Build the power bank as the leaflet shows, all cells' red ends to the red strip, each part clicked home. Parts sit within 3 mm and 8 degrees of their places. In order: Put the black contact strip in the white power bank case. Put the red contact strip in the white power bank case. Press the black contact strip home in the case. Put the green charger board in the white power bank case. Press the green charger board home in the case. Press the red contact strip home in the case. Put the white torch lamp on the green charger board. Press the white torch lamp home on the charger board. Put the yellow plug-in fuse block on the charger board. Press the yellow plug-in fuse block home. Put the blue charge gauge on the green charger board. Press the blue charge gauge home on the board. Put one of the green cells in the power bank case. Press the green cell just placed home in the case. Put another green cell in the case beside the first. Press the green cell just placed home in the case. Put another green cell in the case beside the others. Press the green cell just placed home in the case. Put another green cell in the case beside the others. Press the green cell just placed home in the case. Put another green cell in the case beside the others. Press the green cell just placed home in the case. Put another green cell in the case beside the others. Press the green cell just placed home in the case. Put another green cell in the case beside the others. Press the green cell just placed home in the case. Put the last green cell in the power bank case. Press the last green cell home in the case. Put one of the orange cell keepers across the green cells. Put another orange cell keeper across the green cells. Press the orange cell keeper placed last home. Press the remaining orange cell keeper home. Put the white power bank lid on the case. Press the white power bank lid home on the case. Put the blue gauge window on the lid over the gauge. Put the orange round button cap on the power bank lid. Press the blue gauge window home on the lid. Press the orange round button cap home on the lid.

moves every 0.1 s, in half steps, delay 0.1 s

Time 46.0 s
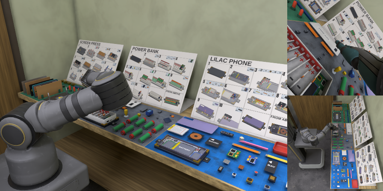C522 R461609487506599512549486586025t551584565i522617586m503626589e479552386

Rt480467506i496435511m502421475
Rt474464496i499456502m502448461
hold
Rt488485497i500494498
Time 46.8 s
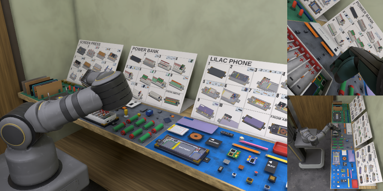C522 R461609487507599512549486586000t519538569i514542605m505537563e479552387

R417494537523520486500i500499500
R413498541523520486500
R425506540515514489500e476506603
R439512537509508495500
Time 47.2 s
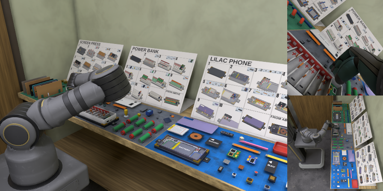C522 R450608492515596522556474579000t518537568i515540604m505536563e476550399

R461512525
hold
hold
hold
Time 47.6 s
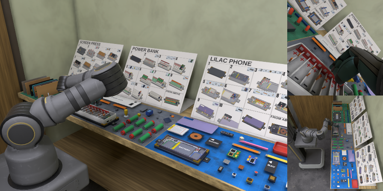C522 R442610497518595525558469575000t518537568i515540605m505536563e474552410

hold
R503508499
R502516501
R502520501
R502522501
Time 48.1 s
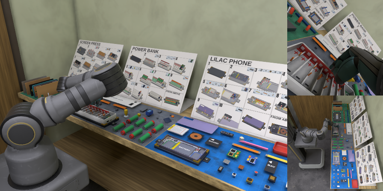C522 R442611497518595525558469575000t518537568i515540605m505536563e474552411

R502522501
R500524500
R502524501i500501500
hold
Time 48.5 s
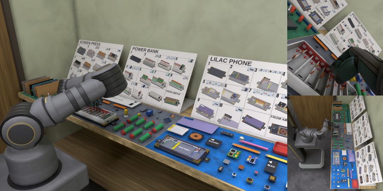C522 R442613498519595526558468575000t518537568i515540604m505536563e474553412

hold
Ri499502501
Ri499503501
R504524502496502500500i499502501
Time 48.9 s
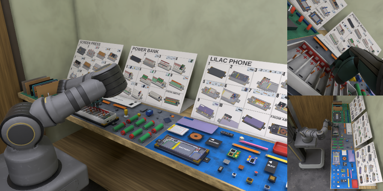C522 R442613497519595526558468575000t518537568i514540605m505536563e474553412

Ri499500500
Ri500499500
hold
R504512502
R503492499
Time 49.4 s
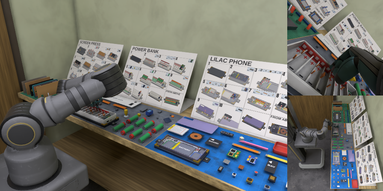C522 R442613497519595526558468575000t518537568i514540605m505536563e473553412

R501472498497500501500
R502450496
R500448496
R501464498
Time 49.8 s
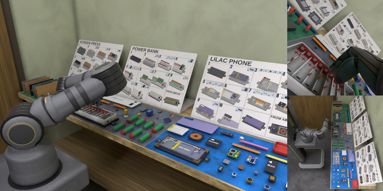C522 R442610497519595525558469575000t518537568i515540604m505536563e473551411

hold
hold
hold
hold
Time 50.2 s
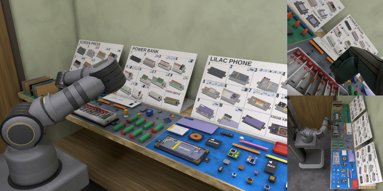C522 R442605497519595525558469575000t518537568i515540604m505536563e473549409

B500497500
B500490500
B501478499
R503500497 B502466499
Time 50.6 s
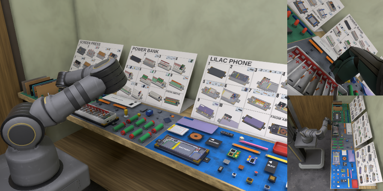C522 R444605496519595525558469575000t518537568i515540604m505536563e474549408

B503456499
B503448499
B504441499
B504436499
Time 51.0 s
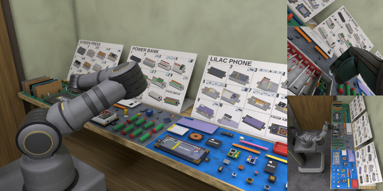C522 R461605485519595525558469575000t518537568i515540604m505536563e489549398

B504433499
B504432499
B504433499
B503437499
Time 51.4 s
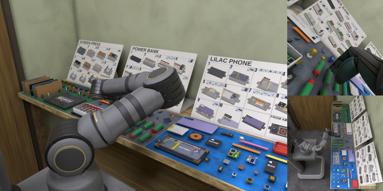C522 R485605469519595525559469575000t518537568i515540604m505536563e512549383

B503443499
B503450499
B502459499
B502470499
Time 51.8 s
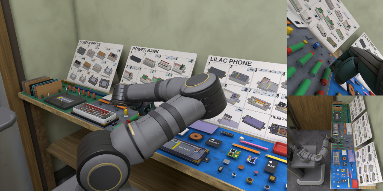C522 R505605455519595525559469575000t518537568i515540604m505536563e533549369

B501482500
hold
hold
hold
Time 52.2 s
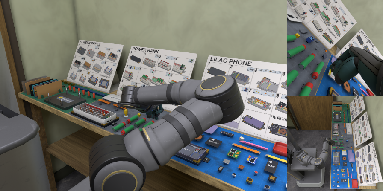C522 R510605451519595525559469575000t518537568i515540604m505536563e540549364

hold
hold
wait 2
Rt500500502i500504501
Rt499497517i498517504
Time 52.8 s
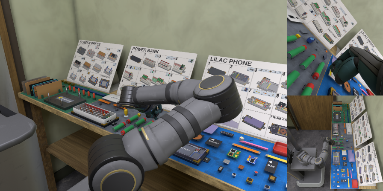C522 R510605452519595524559469575000t518537568i515540604m505536563e540549364

Rt497482533i498534503
Rt496462533i499541499
Rt496459519i500532496
Rt498468504
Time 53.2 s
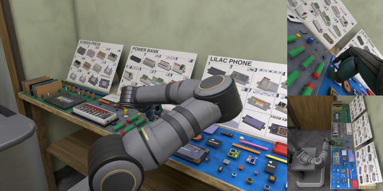C522 R510605452519595524559469575019t515522600i513571608m505536563e540549364

hold
Ri500503499
hold
Rt500502500i500499500
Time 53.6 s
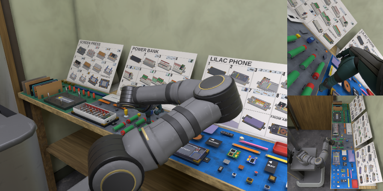C522 R510605452519595524559469575060t513490604i513589604m505536563e540549364

R521498496497494501500t500509501i500494501
R554498490497486503500t500514501i500489501
R592498483491476505500t500513501i500485501
R620500477488468508500t499511500i500487500
R637498473488464508500t499511500i500488500e522516377
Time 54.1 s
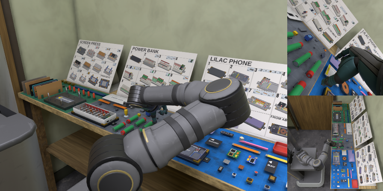C522 R517605451516596523554472579041t513503605i513577605m505536563e542549356

R646496473488462508500t500512500i500488500e512516390
R649496472486460507500t500510500i500488500e505518415
R650498474487460505500t500509500i500495500e507528442
R649496476486460503500t500503500i500495500e512546466
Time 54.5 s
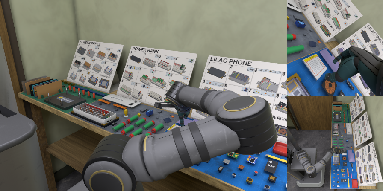C522 R540606446507598518537481591020t513516605i513562605m505536563e545551337

R649498476486460503500t500504500e518564488
R647498476484460502500t501507498i501492498m500500499e520572515
R645500475484458502500t502522493i503478493m500500498e518568540
R636504475484460502500t500507498i500494498m500500499e513558562
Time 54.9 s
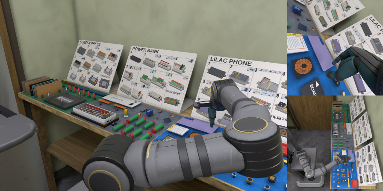C522 R565605442502599510516490598011t513522605i513556605m505536562e548561334

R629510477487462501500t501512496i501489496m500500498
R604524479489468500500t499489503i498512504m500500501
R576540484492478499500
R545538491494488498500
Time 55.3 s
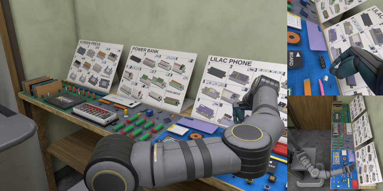C522 R587606438499600502494498600000t514533602i514546602m505536561e549569346

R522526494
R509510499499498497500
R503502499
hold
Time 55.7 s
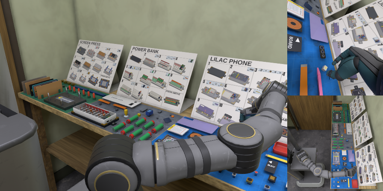C522 R592612436499600500488500599011t513523604i513556606m505536562e549571351

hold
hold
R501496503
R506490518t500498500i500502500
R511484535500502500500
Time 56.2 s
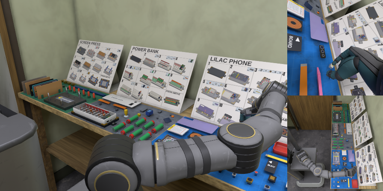C522 R593612436500600500488500599011t513523604i513556606m505536562e549571351

R512492544t500499500
R511504541
R508510527
R505508515
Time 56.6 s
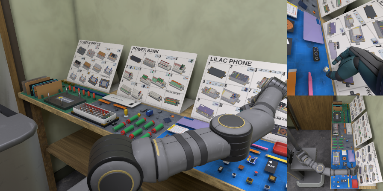C522 R594610443499600500489500599013t513521604i513557606m505536562e547570361

hold
hold
hold
R499514497500496500500
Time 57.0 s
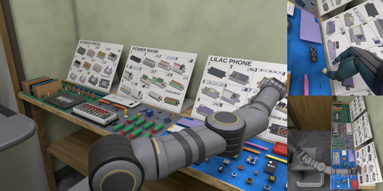C522 R595611444500600500489500599013t513521604i513558606m505536562e546571364

R497530497500490500500
R497542497500486500500
R496542498500484500500
R496530498
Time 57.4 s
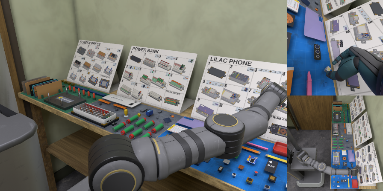C522 R595616444500600500484500599013t513521604i513558606m505536562e545573365

hold
hold
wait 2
Rt500505500i500494500
hold
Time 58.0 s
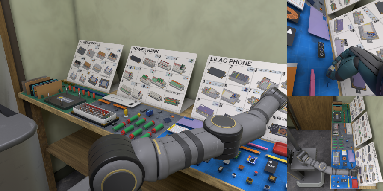C522 R594619444500600500480500598013t513521604i513558606m505536562e545575366

Rt500505500i500493500
Rt500504500i501493500
Rt500504500i501493500
Rt500501500i500496499
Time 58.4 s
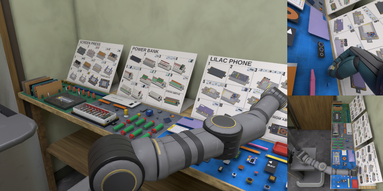C522 R594619444500600500480500598005t513526605i513551606m505536562e545575366

Rt500504499i500495498m500500498
hold
R500496500t501508498i501494498m500500497
R500490500t501507498
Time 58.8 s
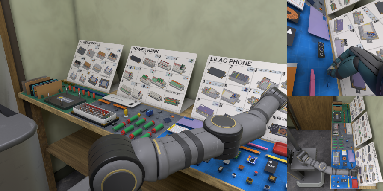C522 R594619444500600500480500598004t513526605i513549606m505537561e545575366

R500482500
R500474500m500500498
R500474500
R500482500
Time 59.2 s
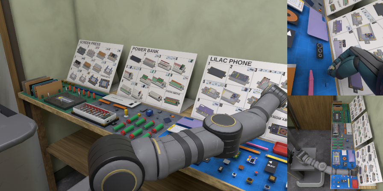C522 R594617444500600500480500598004t513526605i513549606m505537559e545573366

hold
hold
hold
R484480480
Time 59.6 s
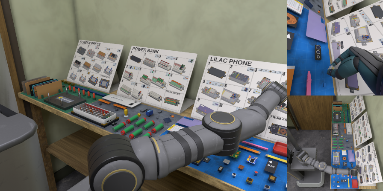C522 R594615444500600500480500598004t513526605i513549606m505537558e544572367

R470460459e530492400
R458448441
R459452443
R471466462
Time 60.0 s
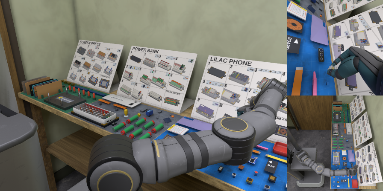C522 R591610439500600500480500598004t513526605i513549606m505537558e548571354

hold
R493494495
hold
hold
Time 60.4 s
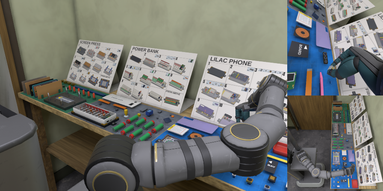C522 R587606434500600500480500598004t513526605i513549606m505537558e549569346

hold
B500503500
B499511500
B498522501
B497534501
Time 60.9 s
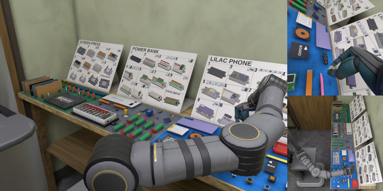C522 R586606435500600500480500598004t513526605i513549606m505537558e548569347

B497544501
B496553501
B496560501
B495564501
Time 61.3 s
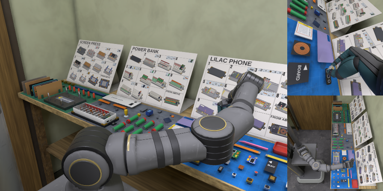C522 R570606445500600500480500598004t513526605i513549606m505537558e533569357

B495567501
B495567501
B495566502
B495562502
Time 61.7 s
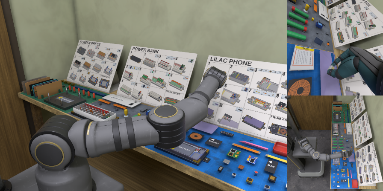C522 R546606461500600500479500598004t513526604i513549606m505537558e510569373

B496555501
B496547501
B497538501
B498527500
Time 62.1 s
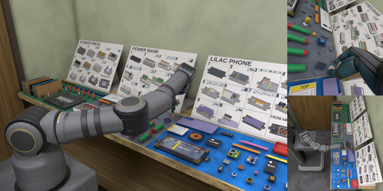C522 R526606474500600500479500598004t513526604i513549606m505537558e489569386

B499515500
hold
R503500497
hold
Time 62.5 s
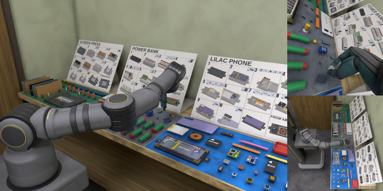C522 R519606478500600500479500598004t513526604i513549606m505537558e483569390

hold
hold
R475480502500510500500
R448466504500522500500
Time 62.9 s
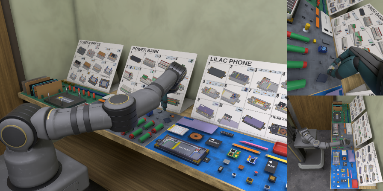C522 R519606478500600500479500598004t513526604i513549606m505537558e483569390

R410466507500538500500
R381480508500550500500e487436429
R362494509500558500500e478422439
R353498509502560501500e468406463
